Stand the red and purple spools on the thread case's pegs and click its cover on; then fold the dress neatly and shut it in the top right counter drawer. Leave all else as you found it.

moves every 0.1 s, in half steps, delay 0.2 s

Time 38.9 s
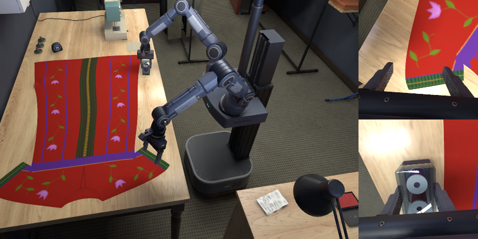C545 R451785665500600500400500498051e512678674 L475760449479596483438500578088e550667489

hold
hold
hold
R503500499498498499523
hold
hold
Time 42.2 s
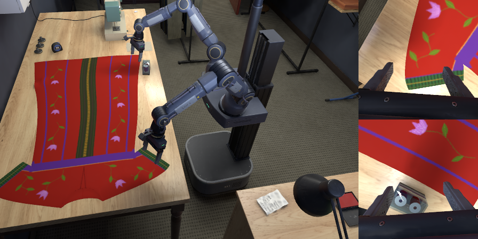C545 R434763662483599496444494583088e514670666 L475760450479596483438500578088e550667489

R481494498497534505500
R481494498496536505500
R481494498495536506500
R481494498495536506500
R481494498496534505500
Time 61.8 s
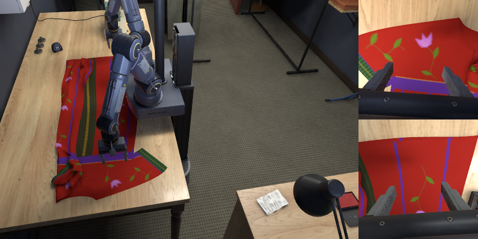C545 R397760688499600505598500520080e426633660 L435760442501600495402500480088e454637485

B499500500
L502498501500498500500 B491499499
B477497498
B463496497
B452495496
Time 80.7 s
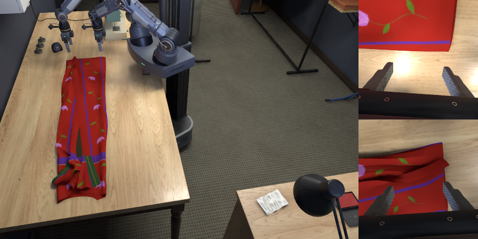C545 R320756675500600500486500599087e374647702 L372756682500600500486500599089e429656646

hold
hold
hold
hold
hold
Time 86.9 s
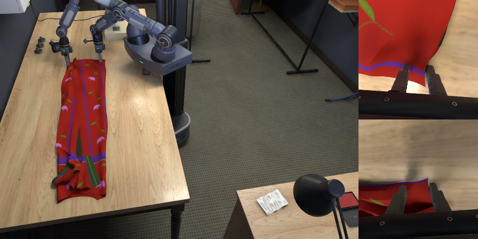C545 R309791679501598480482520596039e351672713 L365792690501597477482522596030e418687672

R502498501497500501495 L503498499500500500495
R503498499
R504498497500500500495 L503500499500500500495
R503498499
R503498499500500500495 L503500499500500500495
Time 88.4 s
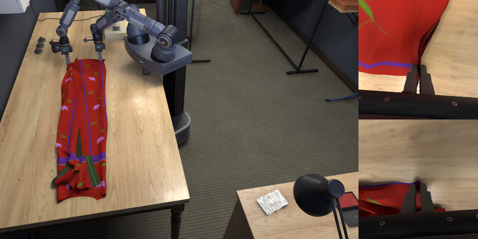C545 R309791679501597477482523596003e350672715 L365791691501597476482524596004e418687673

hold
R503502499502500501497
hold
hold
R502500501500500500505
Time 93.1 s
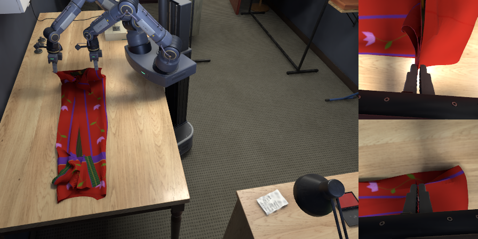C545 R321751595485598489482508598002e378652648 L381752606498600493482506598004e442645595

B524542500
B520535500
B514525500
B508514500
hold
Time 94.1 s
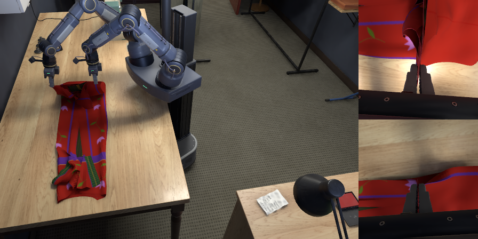C545 R327751564485598489482508598002e384652616 L387752575498600493482506598004e448645563

R515502441500500504500 L517500446
R522506417500498504500 L523502425
R522508413499498506500 L525506416
R518514411498498508500 L522514413
R519520409498500508500 L522520413
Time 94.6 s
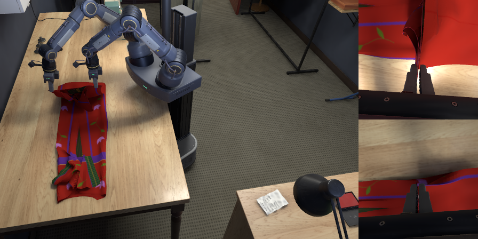C545 R329752552483598489481507598002e385655609 L389753564497600493482506598004e450644557

R518528413498500508500 L521528415
R516536417498500508500 L520538417
R514546425498500508500 L519548425
R513554431498500508500 L518556431498498499500
R511560441497500510500 L515562441
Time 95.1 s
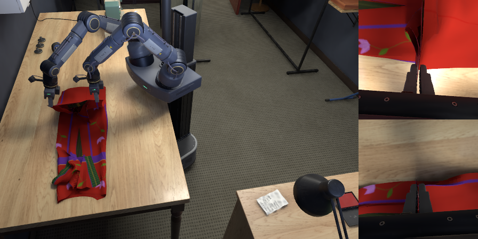C545 R334759528477597489480507598002e390668592 L394760541498600494482506598004e452646545

R509562453496500509500 L513564455
R506560470497500507500 L510562469
R503552484499500506500 L507554481
R503544490499500506500 L503546488
R502540492 L503542493
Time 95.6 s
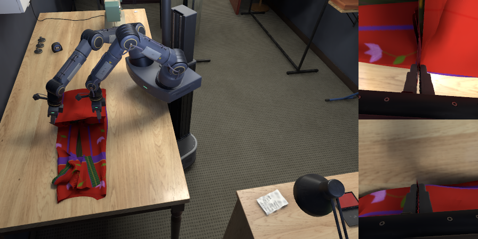C545 R337776513471595488480507598002e393686580 L398777526498600493481506598004e447656536

R500524496 L504526497
R500508500499500502500
L505504503
hold
hold
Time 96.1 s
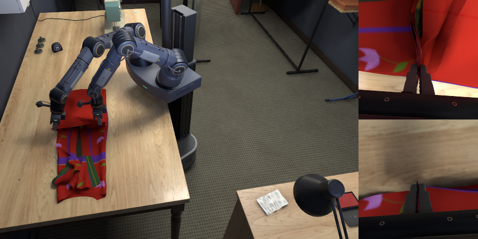C545 R337784511468594487480506598002e394694578 L398785523497600493481506598005e443661534

hold
L502498501500500500500
hold
hold
hold
L502498501500500500500
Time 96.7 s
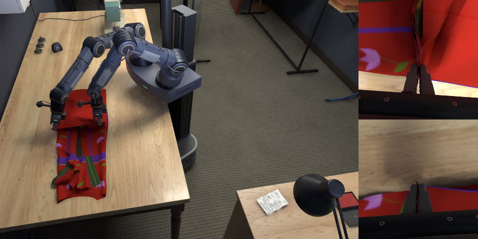C545 R337784511468594487480506598002e394694578 L398784523497600493481506598005e444661534

hold
hold
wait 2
R501500503500500500535 L501500503498500499534
hold
hold
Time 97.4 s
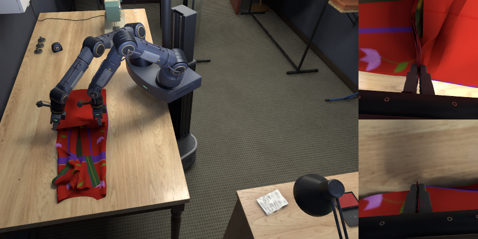C545 R337784511468594487480506598002e394693578 L398784523497600494481506598005e444661533

R502498501 L501500503500500500500
L501498503
hold
hold
hold
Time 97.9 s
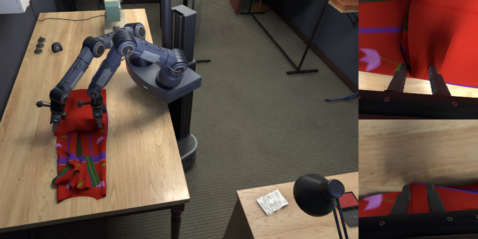C545 R337784511468594487480506598035e394694578 L398784523497600493481506598039e444661534

R503484504 L501486503
R509456504 L505462504499500497500
R511432514500500500540 L506440516499500497540
R510420534502500496540 L500424533500500500540
R505432558503500493540 L492430554500500500540
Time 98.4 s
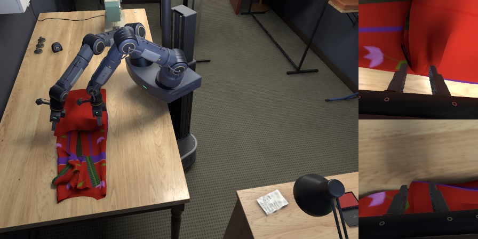C545 R338778512468594487480506598037e395690578 L398779524498600493481507598039e445659534

R498454581503500488540 L485452577503500499540
R492474599505500485527 L481472595504500497540
R491480602508500484500 L479480599504500497534
R493480603507500486500 L479480599503500499500
R493482603505502485500 L481480600504500500500
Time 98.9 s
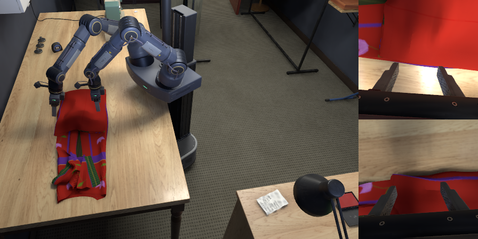C545 R338765531477597490480505598080e392669590 L394765542499600495481505598076e449649544

R493480603505502485500 L483480600
R492480600507500486500 L483480596503500499500
R492480600507500486500 L482480598504500500500
R492482599507502486500 L481480595504500500500
R492482590507502486500 L482482587
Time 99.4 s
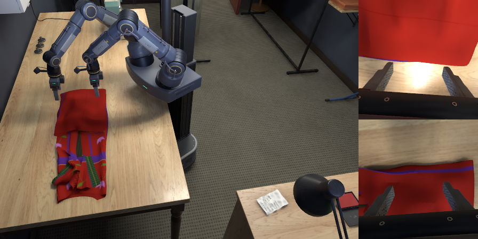C545 R335760559490599496481502598087e385657607 L389760569500600497481502598088e446648558

R494486573505500489500 L488486570503500499500
R497490547503500493500 L493490546
R501494521 L499494520
hold
hold
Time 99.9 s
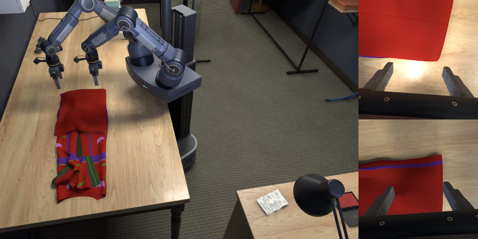C545 R333757578500600500482500598087e382652620 L385757588500600499481501598088e443649568

R502498501
R499508506 L500510504
R496532513497500501500 L498532514497500501500
R491556522493500501500 L498556523495500502500
R488572530490500502500 L497574530492502503500
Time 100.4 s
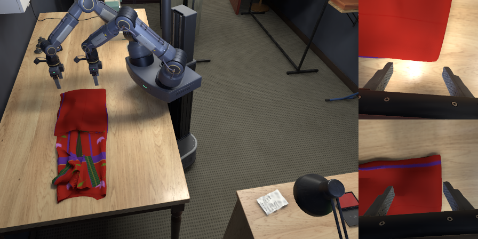C545 R332758579500600500482500598087e381653620 L384758589500600500481500598088e442649568

R489578532490500502500 L496580531492502503500
R491574524492500503500 L496574527494500504500
R494570517 L498570519
R498564508497500501500 L500564509499500502500
R501554503 L503554504
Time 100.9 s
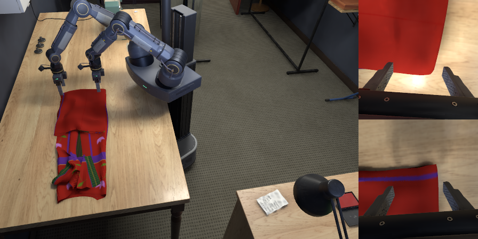C545 R329778586499600492482507598087e373661623 L383778596498600493482506598088e434661580

R504538502 L502540501
R503524499 L502528501
R503520499 L503520499
R503516499 L504516500
hold
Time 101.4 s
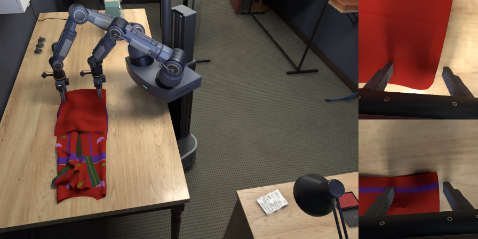C545 R329790587499600491482508598087e368670621 L382791597498600493482507598088e429670583

R502500501 L504504502
hold
hold
R502504496502500501486 L504506497498500499486
R503508493504500502472 L503508493496500500472
R505508489 L504506491496500500500
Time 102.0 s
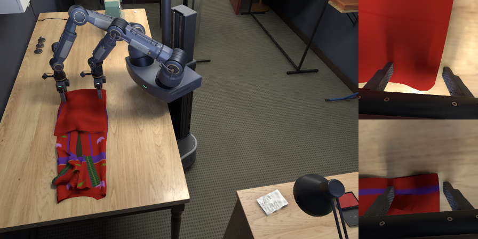C545 R329792587499600491482508598087e368671621 L382792597498600492482508598088e428671584

R505506485497500501500 L505506489
R506506487496500500500 L507506486498500499500
R504506491 L506506487498500499500
L504506495498498499497
L504506497500498500500
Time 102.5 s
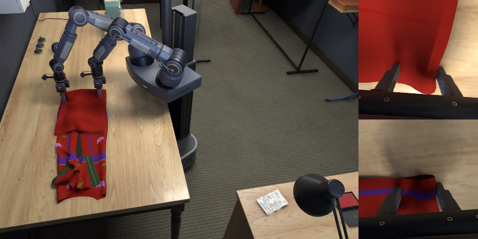C545 R329792585498600492482507598060e368672619 L383792595499599488482512598061e429671586

L504506500
hold
R506506492496500498490 L504506500502500501490
R505506489498500499490 L504506495500500500500
R506506487497500501490 L504506495498500499490
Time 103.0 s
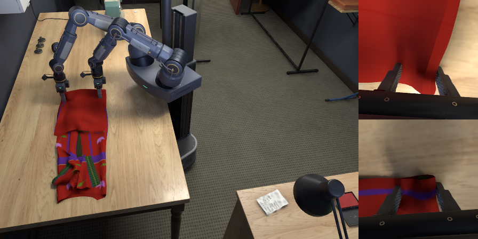C545 R329792585498600493482507598060e368672618 L383792594499599486482513598058e429671586

R505506489497500501490 L506506492496500498490
R505506489498500499490 L508508493496500498492
R506506487496500500490 L507508490496498498500
R507506486494500499490 L508506488494498499500
R506506492496500500490
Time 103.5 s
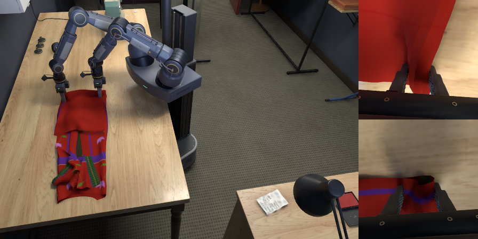C545 R329792583498600492482508598050e368672618 L383792593499599483483516597034e429672588

R506506492497500501490
R506506492498500499490
R506506492498500499500 L507506495501500498503
hold
hold
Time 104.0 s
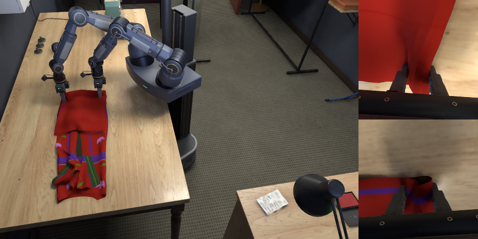C545 R329792582499599490482510598041e368672619 L383792592499598480482519597034e429672589

R503498499 L503498499500500500500
hold
R502500501500500500503 L502500501
hold
hold
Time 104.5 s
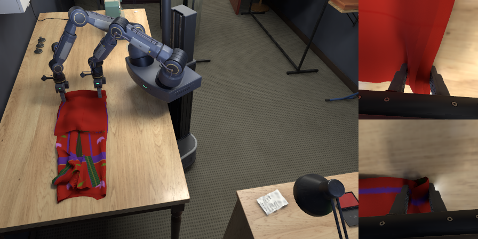C545 R329792582499599489482511598032e368672619 L383792592499598481482519597037e429672589

R504504497496500500490 L506504496496500500490
R505508494491500500490 L509508491490500497490
R505508494491500500490 L509508491488498497490
R506508492494500499500 L508510488488500497500
R508508484492500498490 L509510486
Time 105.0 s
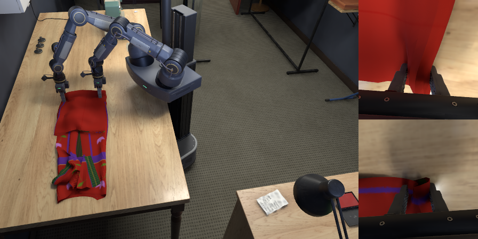C545 R329792582499599486482514597035e367672621 L383792592500597478482522596037e429672591

R509508482489500499490 L509508482495500497490
R509508482487500498490 L510510480495498497490
R508508479486500498500 L507508486496500498490
R509508478482500496500 L508508484498500499490
R507508481484500497491 L508506484498498499490
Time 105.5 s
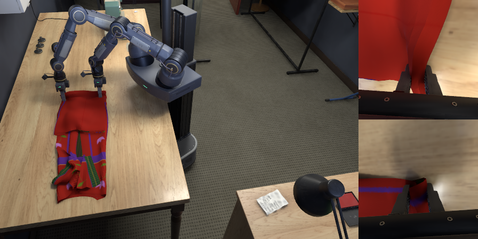C545 R329792582499598482482518597027e366672624 L384792591501596473482527595021e429673593

R507508481487500498491
R507510481491500500491 L504506495498500499493
L504506495500500500493
R504508491496500500495 L504506495500500500494
R503508493497500501495 L504506495501500498494
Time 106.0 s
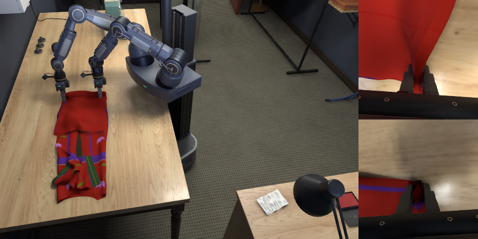C545 R330792580501596474482526595011e364674629 L384792589501596472482528594013e429673593

R503508493497500501495 L504506495501500498494
hold
hold
hold
R506484496509500500500 L505484494508498502500
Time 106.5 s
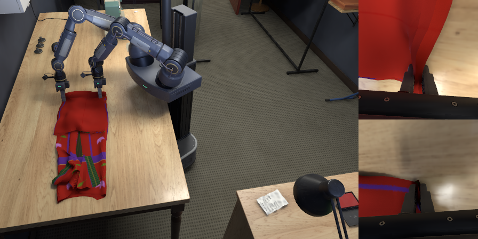C545 R330792579501596471482528594006e363674630 L384792589502596472483528594012e429673593

R505460494517500502500 L506460492516498503500
R505440489522500504500 L508444488522500504500
R504432491522502504500 L507438490522500504495
R503440495518500504500 L504444495519500502500
R502452496514500502500 L502454496514500502500
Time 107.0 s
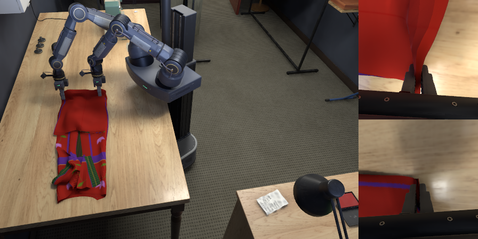C545 R330785578500598481482519596004e368668624 L384785587500598481482518597008e432665585

R501472498510500503500 L504474497508500502500
R503490499 L503490499
hold
hold
R503498499
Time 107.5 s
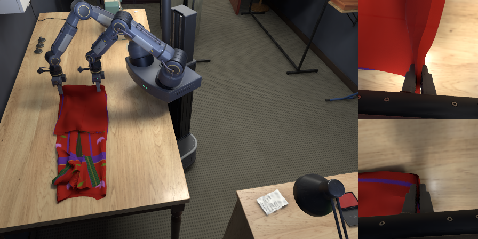C545 R330775577497600492482508598004e375661618 L385775586498600492482507598008e436657575

L503500499502500501500
hold
hold
hold
hold
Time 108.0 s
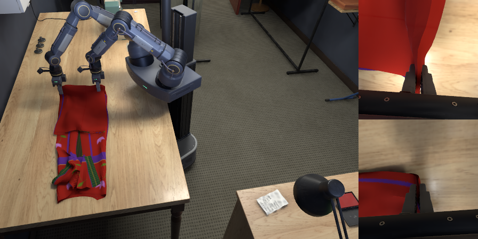C545 R330775577497600492482508598004e375661618 L385775586498600493482507598008e436657575

hold
R503468488499500502500 L506468487500498500500
R503434475498500504500 L508436475
R506414461499500506500 L510416465
R505410453501500507500 L513412455
R505414444499500506500 L514416447
R509420435499500506500 L516420439
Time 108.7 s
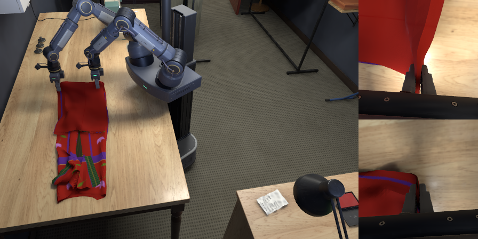C545 R331763572495599491482508598004e379656618 L386764582497600493481507598008e442650571

R512432428500500509500 L518432431
R513440422500500509500 L519442423
R513456426499500506500 L520458427
R512470439497500505500 L516472439
R507486468498500504500 L509486467
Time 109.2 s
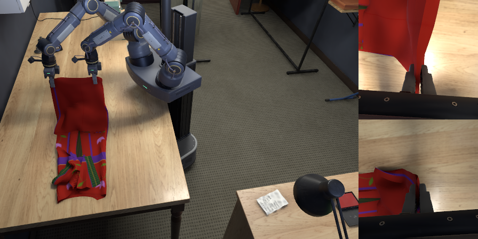C545 R333743554488599491481507598004e388651611 L389744564497600493481507598008e455640559

R503494490
hold
hold
hold
B503505500
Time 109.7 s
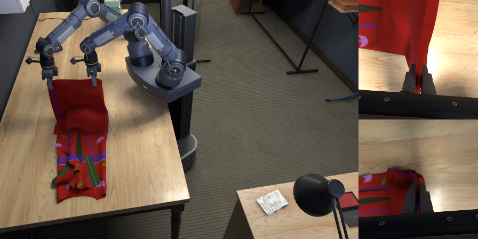C545 R334739545486598490481507598004e390653607 L391740556498600493481507598008e458638555

B508513500
B513523500
B518531500
L505498498 B522539500
R503498499 B526546500
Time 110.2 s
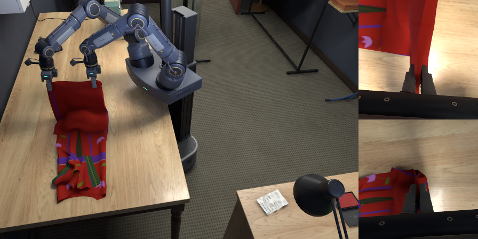C545 R335740539486598490481508598004e391653601 L392740550498600492481507598008e459639549

B529551499
B531555499
B533558500
B533558500
B533557500
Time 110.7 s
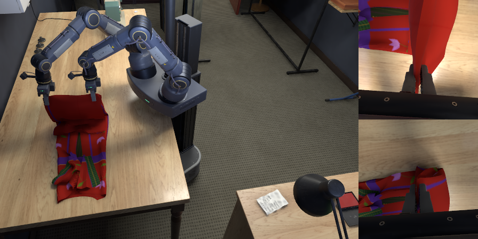C545 R341740510486598490481507598004e396653572 L397740521498600493481507598008e465639520

B531554500
B528549500
B525544500
B521537500
B516529500
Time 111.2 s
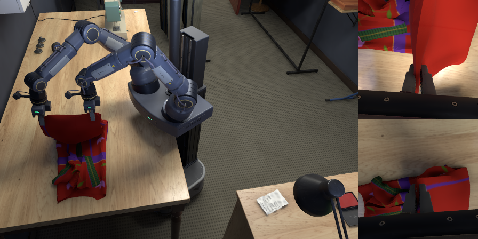C545 R347740476486598490481507598004e402652538 L404740487498600493481507598008e471638486

B511520500
B506510500
hold
hold
hold
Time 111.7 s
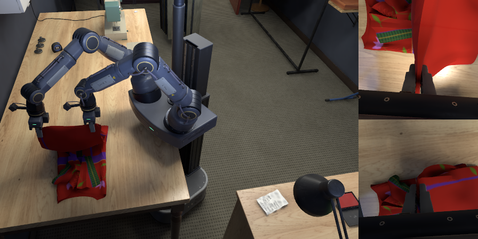C545 R350740460486598490481507598004e405652523 L407740471497600493481506598008e474638470

hold
hold
hold
hold
R504498495 L504498495
